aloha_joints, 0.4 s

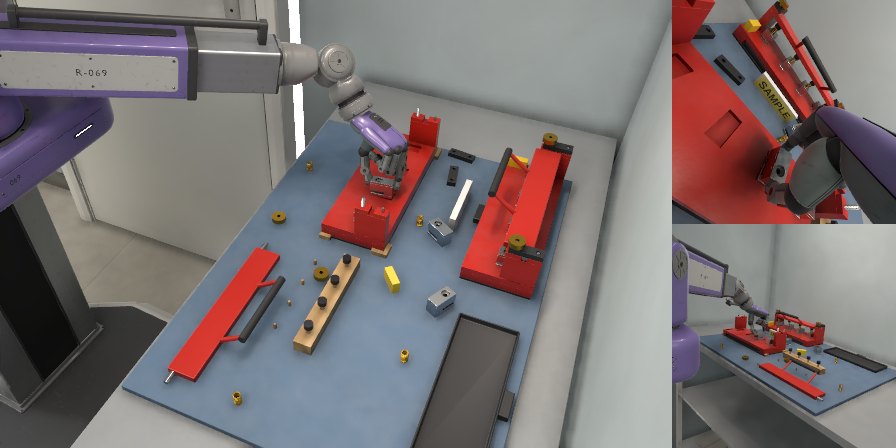R joints -42 80 117 -41 -60 48, 612 364 71, 7 -26 -96, 100 7 6, 18, tips 13 19 122, 14 72 123, 7 33 70, -8 29 65, -17 31 57. Torso joints 668. Base. Camera 941 -473 820, -33 64 -69, 89 46 0
[-0.733, 1.393, 0.117, -0.715, -1.047, 0.842, 0.19, 0.013, 0.019, 0.122, 0.014, 0.072, 0.123, 0.007, 0.033, 0.070, -0.008, 0.029, 0.065, -0.017, 0.031, 0.057, 0.668, 0.000, 0.000, 0.000]

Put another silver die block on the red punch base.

[-0.709, 1.397, 0.115, -0.637, -1.023, 0.811, 0.03, 0.016, 0.044, 0.115, 0.018, 0.048, 0.117, 0.007, 0.033, 0.070, -0.008, 0.029, 0.063, -0.016, 0.031, 0.058, 0.668, 0.000, 0.000, 0.000]
